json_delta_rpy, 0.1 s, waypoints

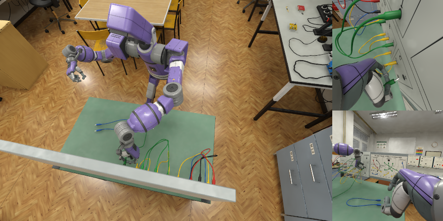R 377 -345 232, 22 62 -75, 88 20 42, 9, tips 18 30 106, 18 65 108, 6 43 74, -10 40 66. L 709 172 194, 53 -46 -72, 23 -74 64, 0, tips 17 -35 107, 22 -55 109, 7 -46 61, -10 -44 55. Base. Camera 765 467 1018, -43 -23 -87, -40 91 -4

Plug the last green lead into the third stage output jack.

{"right": {"position": {"x": 0.5, "y": 0.5, "z": 0.5}, "rotation": {"roll": 0.1, "pitch": 0.2, "yaw": 0.1}, "grip": 0.09, "thumb": {"thumb_x": 0.0, "thumb_y": 0.2, "thumb_z": 0.0}, "index": {"index_x": 0.1, "index_y": 0.1, "index_z": 0.0}, "middle": {"middle_x": 0.0, "middle_y": 0.1, "middle_z": 0.2}, "ring": {"ring_x": 0.0, "ring_y": 0.0, "ring_z": 0.1}}, "left": {"position": {"x": -0.5, "y": 0.2, "z": 0.2}, "grip": 0.00, "thumb": {"thumb_x": 1.4, "thumb_y": -11.6, "thumb_z": -6.4}, "index": {"index_x": -1.1, "index_y": 10.9, "index_z": -7.3}, "middle": {"middle_x": 0.0, "middle_y": 0.4, "middle_z": -0.1}, "ring": {"ring_x": 0.0, "ring_y": -0.1, "ring_z": 0.1}}, "base": {"forward": 0.3, "left": -0.1, "turn_left": 0.0}}
